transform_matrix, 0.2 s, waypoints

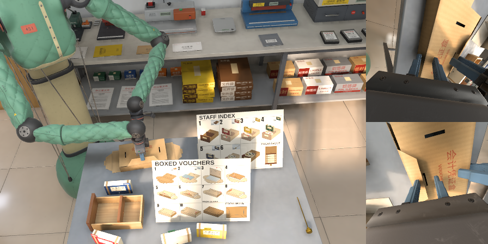R 742 174 64, -5 2 -100, -91 42 5, 36. L 646 219 43, 49 -23 -84, 77 -35 54, 29. Base. Camera 1770 -182 1372, -60 36 -72, 56 83 -5
right matrix: -0.416 -0.908 -0.048 0.742 -0.910 0.415 0.020 0.174 0.002 0.052 -0.999 0.064; gripper: 0.036
left matrix: 0.413 0.765 0.494 0.646 0.911 -0.345 -0.226 0.219 -0.003 0.543 -0.840 0.043; gripper: 0.029
base: 0.000 0.000 0.000

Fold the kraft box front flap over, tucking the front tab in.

right matrix: -0.416 -0.908 -0.049 0.740 -0.910 0.415 0.019 0.175 0.003 0.053 -0.999 0.062
left matrix: 0.413 0.766 0.493 0.646 0.911 -0.345 -0.227 0.219 -0.003 0.543 -0.840 0.043; gripper: 0.028
